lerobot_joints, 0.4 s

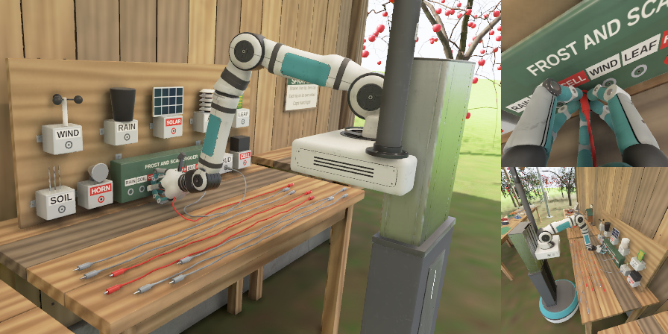R joints -17 69 99 19 -59 166, 743 134 52, 94 -1 -33, -33 -18 -93, 16, tips 0 -19 141, 17 -2 145, 10 12 142, -8 12 142, -15 -3 145. Torso joints 766. Base. Camera -370 1099 514, 58 -78 -25, -79 -60 6
{"j1.pos": -16.9, "j2.pos": 68.8, "j3.pos": 99.4, "j4.pos": 19.0, "j5.pos": -59.4, "j6.pos": 165.7, "grip.pos": 10, "thumb_x.pos": 0.0, "thumb_y.pos": -18.6, "thumb_z.pos": 141.4, "index_x.pos": 16.6, "index_y.pos": -2.0, "index_z.pos": 145.2, "middle_x.pos": 9.5, "middle_y.pos": 12.4, "middle_z.pos": 141.9, "ring_x.pos": -7.6, "ring_y.pos": 12.1, "ring_z.pos": 142.2, "little_x.pos": -15.2, "little_y.pos": -3.3, "little_z.pos": 145.4, "t1.pos": 765.7, "forward.pos": 0.0, "left.pos": 0.0, "turn_left.pos": 0.0}

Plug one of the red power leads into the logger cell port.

{"j1.pos": -17.6, "j2.pos": 66.4, "j3.pos": 100.5, "j4.pos": 22.5, "j5.pos": -54.8, "j6.pos": 164.3, "grip.pos": 12, "thumb_x.pos": 0.0, "thumb_y.pos": -22.5, "thumb_z.pos": 143.4, "index_x.pos": 16.3, "index_y.pos": -1.7, "index_z.pos": 144.8, "middle_x.pos": 9.3, "middle_y.pos": 12.0, "middle_z.pos": 141.6, "ring_x.pos": -7.6, "ring_y.pos": 12.6, "ring_z.pos": 142.5, "little_x.pos": -15.4, "little_y.pos": -3.8, "little_z.pos": 145.0, "t1.pos": 765.7, "forward.pos": 0.0, "left.pos": 0.0, "turn_left.pos": 0.0}
